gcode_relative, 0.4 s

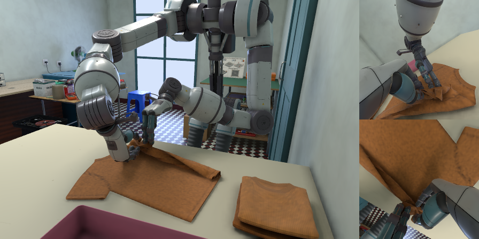R 593 -34 881, -94 -24 -26, 25 5 -97, 23, tips 21 36 153, 30 79 155, 6 79 155. L 557 0 895, 40 12 -91, -87 -25 -41, 0, tips 21 -46 154, 30 -64 155, 6 -60 154. Base. Camera 1207 520 1245, -82 -49 -31, -52 85 3

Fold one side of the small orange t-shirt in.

T1 G91 G1 X27.0 Y0.2 Z5.5 A1.5 B-7.5 C1.2 S28.2
T1 M100 (thumb) -0.3 -1.8 0.0
T1 M100 (index) 0.0 2.0 0.1
T1 M100 (middle) 0.0 2.2 0.3
